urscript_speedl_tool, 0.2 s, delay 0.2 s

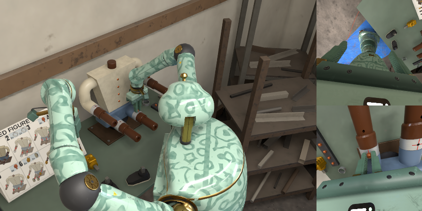R -83 1112 1399, 0 100 1, -69 1 -72, 12. L -260 755 754, 0 100 0, 15 0 99, 110. Base. Camera 1268, 1 61 79, 100 -2 0

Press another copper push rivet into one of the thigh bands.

speedl(in_tool([0.000, 0.000, 0.015, 0.00, 0.00, 0.00]), a=5) # right
rq_move(240) # right
speedl(in_tool([0.000, 0.000, 0.000, 0.00, 0.00, 0.00]), a=5) # left
rq_move(0) # left
set_base([0.000, 0.000, 0.00])
